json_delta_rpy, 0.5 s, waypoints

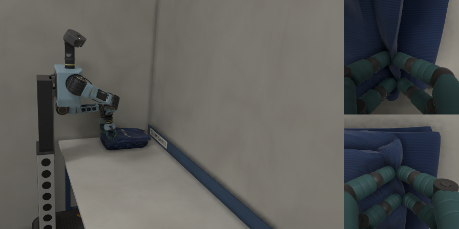R 369 135 883, 16 5 -99, -99 -3 -16, 0, tips 18 -15 129, 19 2 130, -19 8 129, -19 -8 129. L 361 294 883, 16 7 -99, -99 -3 -16, 0, tips 18 -3 128, 19 -19 129, -19 -14 131, -19 1 131. Base. Camera -146 -2070 1750, 40 87 -27, 91 -40 9

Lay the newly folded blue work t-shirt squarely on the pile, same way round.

{"right": {"position": {"x": -14.4, "y": -0.6, "z": -0.6}, "rotation": {"roll": 0.0, "pitch": 0.1, "yaw": 0.0}, "thumb": {"thumb_x": 0.1, "thumb_y": 17.1, "thumb_z": -7.8}, "index": {"index_x": 0.0, "index_y": -27.2, "index_z": -19.5}, "middle": {"middle_x": 0.0, "middle_y": -25.5, "middle_z": -15.8}, "ring": {"ring_x": 0.0, "ring_y": 26.2, "ring_z": -16.0}}, "left": {"position": {"x": -12.3, "y": -0.2, "z": -0.3}, "thumb": {"thumb_x": 0.0, "thumb_y": -13.3, "thumb_z": -8.6}, "index": {"index_x": 0.0, "index_y": 25.7, "index_z": -11.6}, "middle": {"middle_x": 0.0, "middle_y": 32.6, "middle_z": -18.4}, "ring": {"ring_x": 0.0, "ring_y": -30.1, "ring_z": -21.8}}}
